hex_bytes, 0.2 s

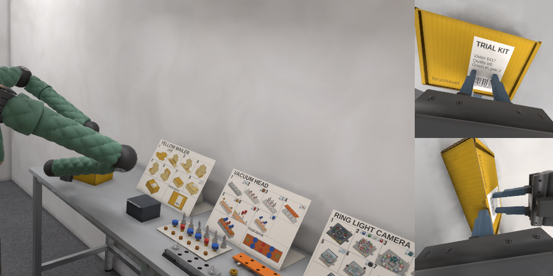R -598 792 2091, 42 34 84, 15 -94 31, 0. L -566 773 2152, 1 100 2, 90 0 -44, 35. Base. Camera 1704, 3 25 97, 99 -11 0

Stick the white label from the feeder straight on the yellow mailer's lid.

800800800800800800FFF7347FC807800800800AF0800800800
